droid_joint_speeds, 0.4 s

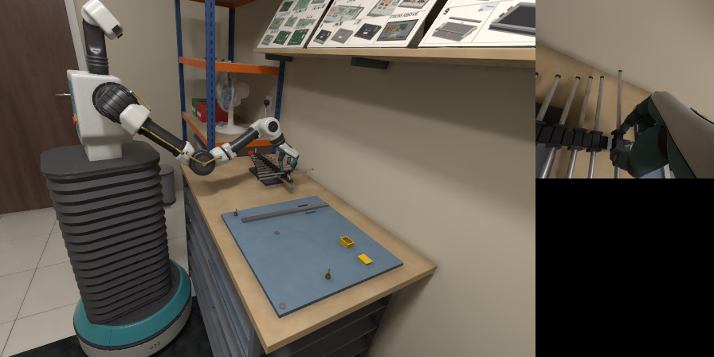R joints 46 18 77 -1 -87 24, 626 -404 109, 0 0 -100, 85 -53 0, 16, tips 15 24 124, 15 66 125, 7 45 63, -10 43 56, -22 42 50. Torso joints 329. Base. Camera -132 -1132 542, 60 68 -42, 77 -63 9

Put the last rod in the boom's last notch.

[-0.02, 0.00, 0.00, -0.01, 0.03, 0.02, 0.99, 0.000, 0.000, 0.000, 0.000, 0.000, 0.000, 0.000, 0.000, 0.000, 0.000, 0.000, 0.000, 0.000, 0.000, 0.000, 0.000, 0.000, 0.000, 0.000]
